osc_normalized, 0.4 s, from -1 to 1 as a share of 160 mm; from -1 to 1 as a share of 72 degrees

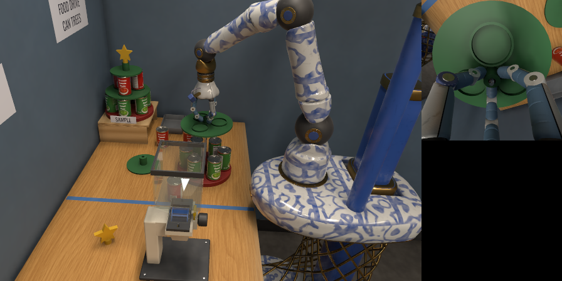R 388 -201 240, -6 0 -100, 49 -87 -3, 21, tips 0 -18 146, 16 9 146, -16 9 146. Base. Camera 375 856 797, -1 -85 -53, -100 -2 5

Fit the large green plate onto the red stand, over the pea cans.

[0.014, -0.002, -0.244, -0.003, 0.190, -0.001, 0.92, 0.000, -0.014, 0.007, 0.016, 0.013, 0.011, -0.010, 0.008, 0.014, 0.000, 0.000, 0.000]
